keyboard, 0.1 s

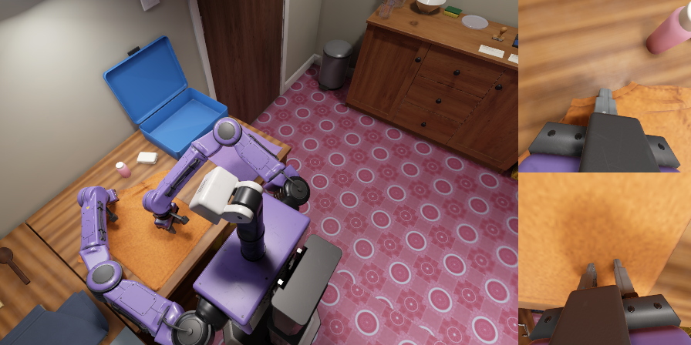R -370 1068 461, 0 100 0, 23 0 97, 33. L -656 1065 578, -21 88 42, 89 0 45, 0. Base. Camera 1085, -3 83 55, 100 3 0

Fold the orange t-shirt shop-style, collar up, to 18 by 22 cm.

R> r9 s4 e1 L> r10 s6 q2 l1 z15
